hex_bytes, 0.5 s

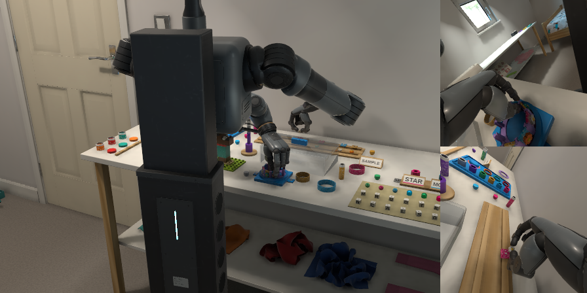R 300 679 1802, 0 100 1, -58 -1 82, 2, tips 17 32 108, 25 56 109, 6 45 64, -13 42 57. L 163 686 1439, 4 97 -23, -48 22 85, 0, tips 17 -36 123, 24 -56 124, 6 -45 63, -14 -43 56. Base. Camera 725, -1 38 93, 100 3 0

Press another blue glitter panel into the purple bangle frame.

7F47FA9678028057B2FE680F85C7DB7F37BF7D98008008007FD81A7ED800800800800800800FFF800800800800800800800800800800800800800800800
